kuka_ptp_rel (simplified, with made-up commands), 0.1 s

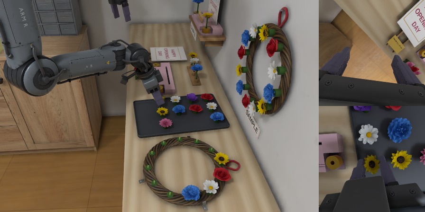R joints -8 5 -30 91 31 -61 13, 408 -140 40, 36 -8 -93, -22 -98 0, 35. L joints 35 64 -54 94 -66 -20 -58, 445 405 176, 14 -7 -99, 27 -96 11, 94. Torso joints 616. Base. Camera 74 -872 644, 33 71 -62, 91 -41 0

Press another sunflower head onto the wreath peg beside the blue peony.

R: PTP_REL {A1 -0.73, A2 1.92, A3 -0.47, A4 4.14, A5 1.99, A6 -2.76, A7 -0.95}
R: GRIP(29.7)
L: PTP_REL {A1 -0.04, A2 -0.01, A3 -0.01, A4 0.05, A5 0.03, A6 -0.02, A7 0.05}
